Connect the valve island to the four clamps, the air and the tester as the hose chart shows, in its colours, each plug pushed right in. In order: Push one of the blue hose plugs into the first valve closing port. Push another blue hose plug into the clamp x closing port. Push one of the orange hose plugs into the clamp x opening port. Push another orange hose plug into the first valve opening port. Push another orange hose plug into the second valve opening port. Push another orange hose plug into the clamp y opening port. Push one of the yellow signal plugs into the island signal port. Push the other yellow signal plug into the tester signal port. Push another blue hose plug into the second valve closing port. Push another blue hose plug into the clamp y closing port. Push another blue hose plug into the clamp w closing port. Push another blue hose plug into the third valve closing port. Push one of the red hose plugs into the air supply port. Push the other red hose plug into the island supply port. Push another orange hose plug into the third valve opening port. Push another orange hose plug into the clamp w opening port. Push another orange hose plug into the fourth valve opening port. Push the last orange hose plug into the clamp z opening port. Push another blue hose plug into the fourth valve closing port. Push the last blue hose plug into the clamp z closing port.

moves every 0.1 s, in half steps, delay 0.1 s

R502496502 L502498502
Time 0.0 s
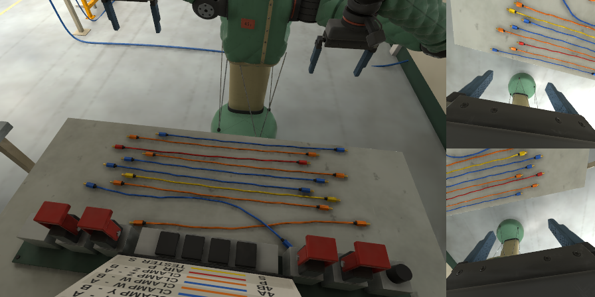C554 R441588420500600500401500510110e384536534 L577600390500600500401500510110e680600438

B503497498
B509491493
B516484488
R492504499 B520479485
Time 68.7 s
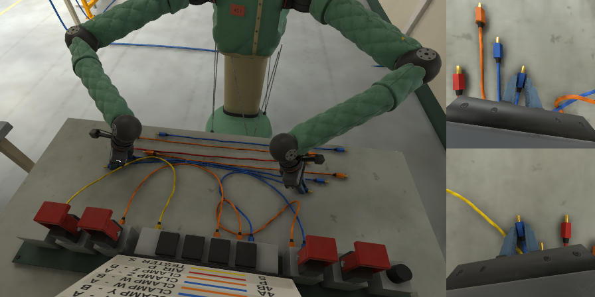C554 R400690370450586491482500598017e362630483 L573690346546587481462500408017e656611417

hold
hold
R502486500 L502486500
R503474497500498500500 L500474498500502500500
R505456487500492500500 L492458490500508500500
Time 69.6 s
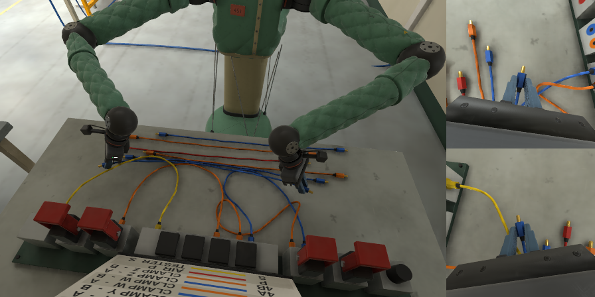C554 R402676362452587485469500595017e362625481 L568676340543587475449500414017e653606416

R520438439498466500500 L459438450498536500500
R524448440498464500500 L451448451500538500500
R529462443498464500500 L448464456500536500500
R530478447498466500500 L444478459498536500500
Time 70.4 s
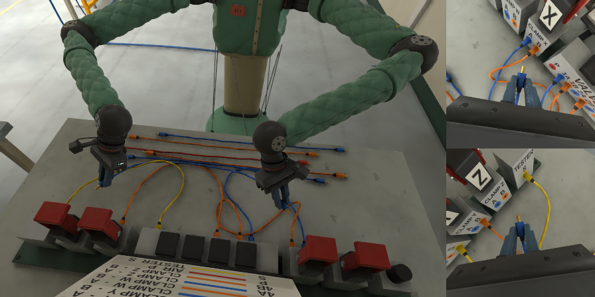C554 R413663337467587463425500566017e370618470 L544663320524587456412501453017e639598410

R540502457500466500500 L438502470498536502500
R542508458500466500500 L433510473498536500500
R547514459500466500500 L428516477500536500500
R549522463498466500500 L422522480500536502500
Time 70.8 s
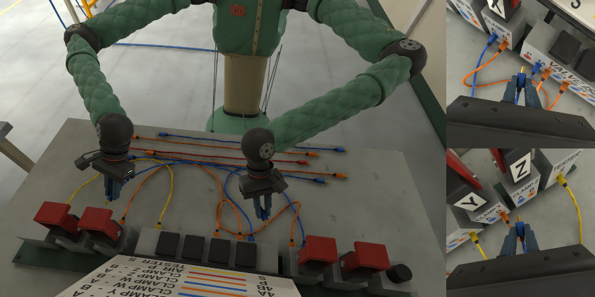C554 R422665327478587455410500544017e374618465 L529665313511587451402501479017e631599407

R550526467498466500500 L422528482498536502500
R547526472500468500500 L430532486498534500500
R540526475500472500500 L441530490500528500500
R531528483498480500500 L458530495500520502500
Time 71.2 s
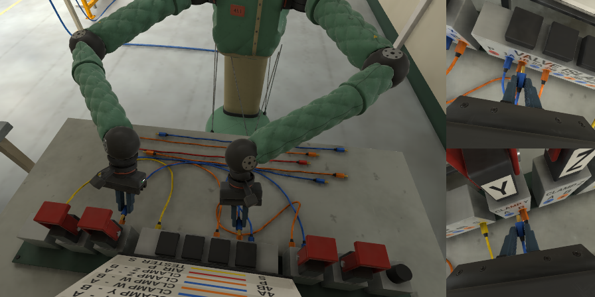C554 R432671319490587451402500520017e379621460 L512672309498587450400501505017e621604405

R519528492498490500500 L475530497498512502500
R512526497500496500500 L490526500
R506522501 L498522502500502500500
R502514502 L503516503
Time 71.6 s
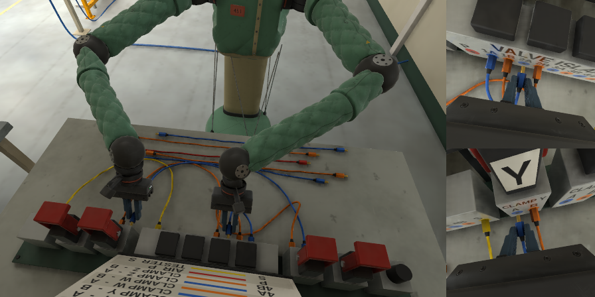C554 R435678317493587450401500513017e382625458 L507679308493586450401500513017e616608404

R500504502 L502508502
hold
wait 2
R502496502
hold
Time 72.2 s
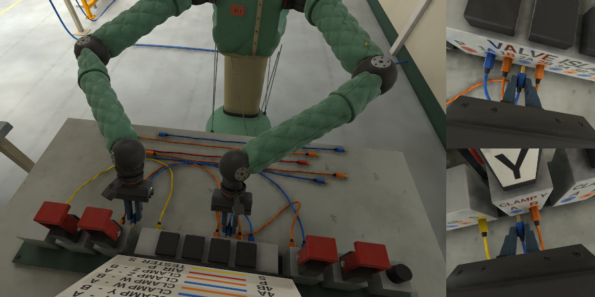C554 R435680317493587450401500513017e382626458 L507681308493587450401500513017e616609404

R504496499 L502498498
R503496495 L501498494
R502496491 L498496492
R502496491 L498496492
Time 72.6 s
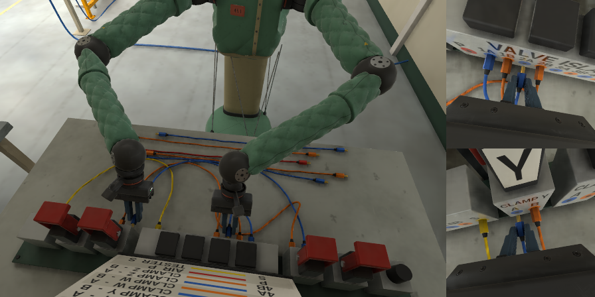C554 R435680316493587450401500513017e383626458 L507681307494587450401500513017e615610404

R501496494 L501496494
R501496494 L503496493
R500494492 L502496491
R500496492 L500498490
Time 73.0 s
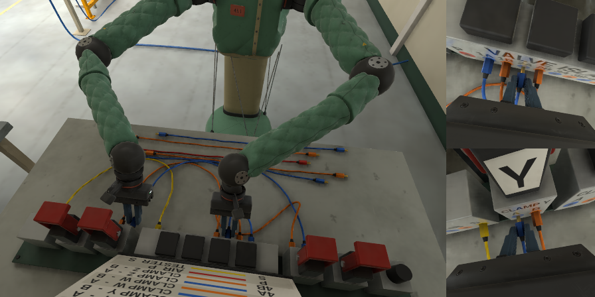C554 R435680314493587450401500513017e384626456 L506681305493587450401500513017e614610403

R500496490 L500498490
R500496490 L500498490
R500496490 L502498489
R499496488 L501498487
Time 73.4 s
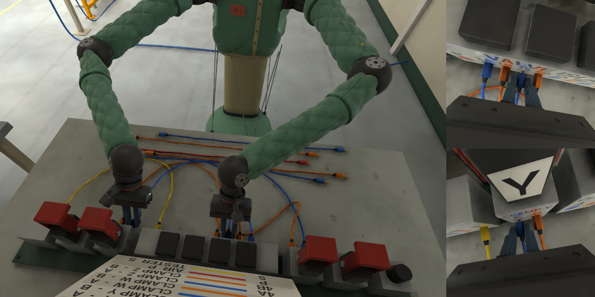C554 R435680312493587451401500513017e386626455 L506681303494587451401500513017e612610403

R499496486 L501498485
R499496486 L499498486
R500496490
hold
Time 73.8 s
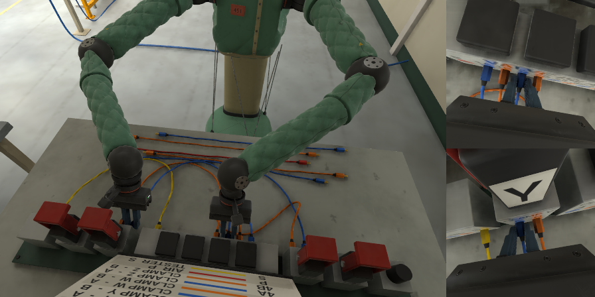C554 R435680311493587451401500513017e387626454 L506681302494587451401500513017e610610403

R501496496 L501498494
R502496500 L502498500
R502496502 L502498502
R503496503 L503498503
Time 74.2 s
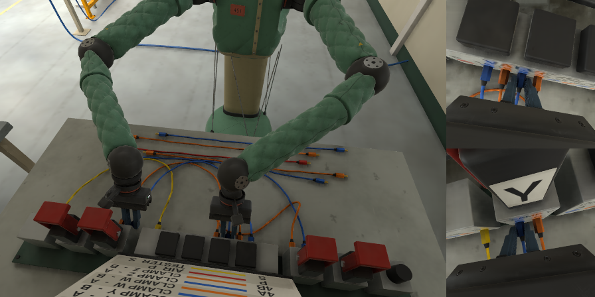C554 R435680311493587451401500513017e387626454 L506681302494587451401500513017e611610403

hold
R503496503 L503498503
hold
hold
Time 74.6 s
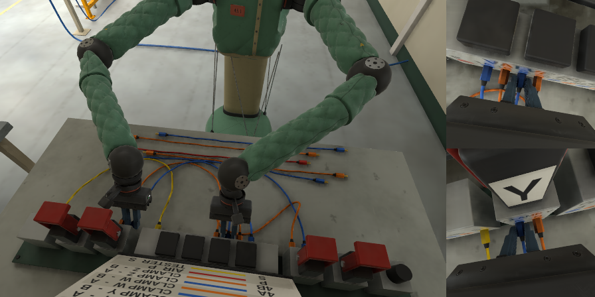C554 R435680311493586450401500513017e386626454 L506681302493586450401500513017e611610403

R503496503500500500515 L503498503500500500514
R503496503500500500507 L503498503500500500507
hold
hold
hold
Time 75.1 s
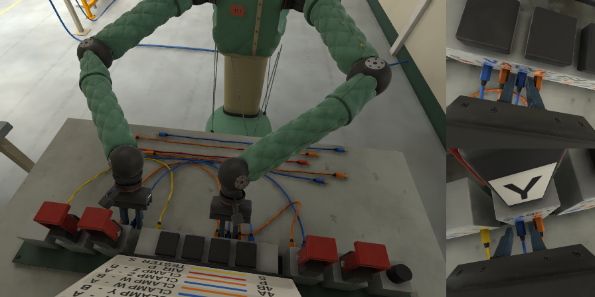C554 R435680311493586450401500513032e386626455 L506681302493586450401500513024e612610403

hold
hold
hold
R501494504 L503494503
R502484508 L504486507
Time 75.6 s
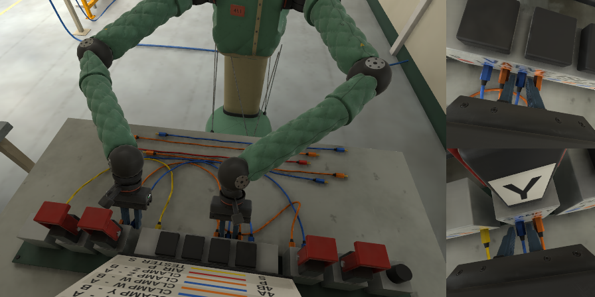C554 R435680311493586450401500513024e386626455 L506681302493586450401500513024e612610403

R503474514500502500500 L507474513500496500500
R500464527500508500500 L519464523500492500500
R496462538500514500500 L531462532500486500500
R492466547500522500500 L549466539500476500500
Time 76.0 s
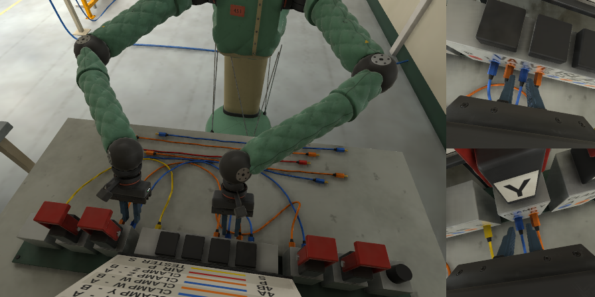C554 R434675315491586450401500517024e383624456 L509676305496586450400500509024e615607404

R489476553500528500500 L560474542500470500500
R485482554500532500500 L566482543500466500500
R482486557502536500500 L573488544502464500500
R483488557502536500500 L573490546502464500500
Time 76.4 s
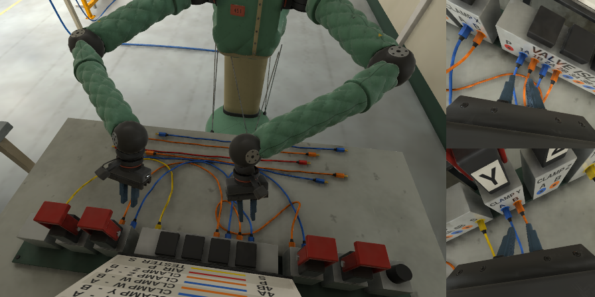C554 R432671325482586452406500535024e378621461 L520671313505586449401500489024e625603406

R483490555500534500500 L571490544500464500500
R483492557500536500500 L573492544500464500500
R484494559502536502503 L571496544502464500503
R483496557502534502500 L571498544502462500500
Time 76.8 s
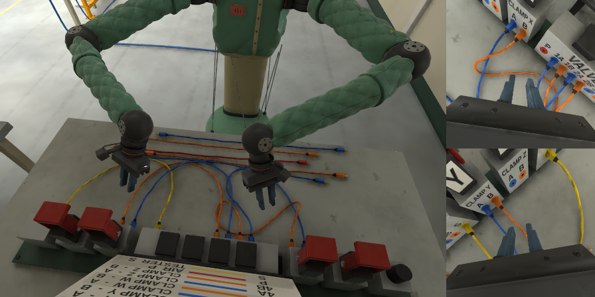C554 R427669339469586460422501562024e373621466 L537669324520586454409500459024e636601409

R483498557500534500504 L573500544500462500504
R483498557500536500500e502512500 L573500544500464500500e529504510
R483496557500536500500e497506505 L571500544502464500500
R484498559500536500500e497508505 L573500546502462500500
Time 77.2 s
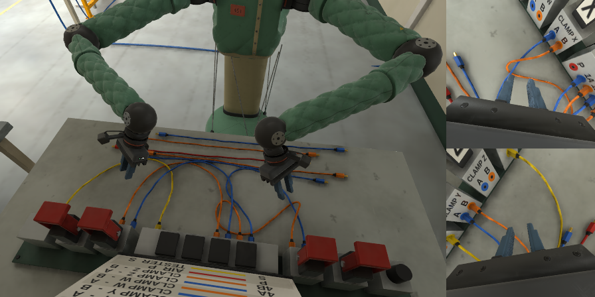C554 R423669351460586470441501581028e370621470 L553669333532586461423499436028e645601412

R482500557502534500500 L571502544502464500500
R482504559502536500500 L573502544500464500500
R483506557500536502503 L571506544500464500503
R483508557500536502500 L573510544502462500500
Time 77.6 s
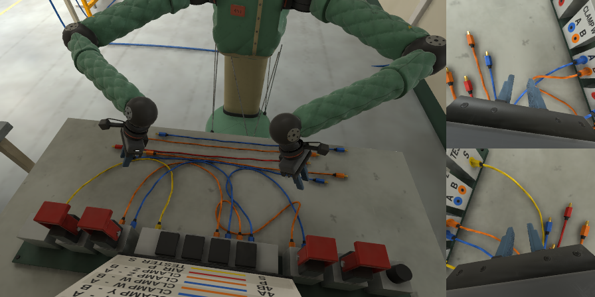C554 R420670362454587480461501592028e367622474 L566670341540587470441499419028e655602417

R483508555502534500500 L571510544502464500500
R483510555502532500500e495500507 L566510543500466500500
R486510550500530500500e495480503 L559512537500470500500
R488514539500524500500e498478498 L547516529500476500500
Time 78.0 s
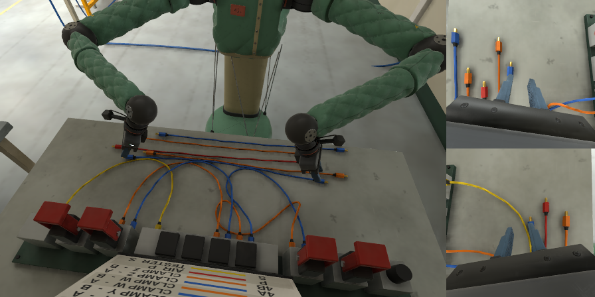C554 R415672376450587494489500599031e364623478 L583673351547587483468499405031e665604423

R491518526500516500500e499480496 L533518522500482500500
R497514513500508500500 L515514511
R499508504 L505510503
R500504502 L500504502
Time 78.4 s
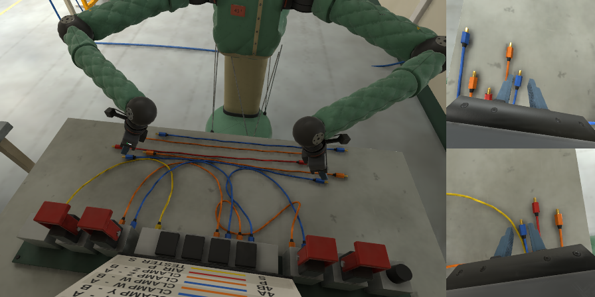C554 R414676380450586500500500600031e362619479 L589677355548587489478499402031e670607426

hold
hold
R486500503500500500497 L500508502500498500500
R472504502 L500522502
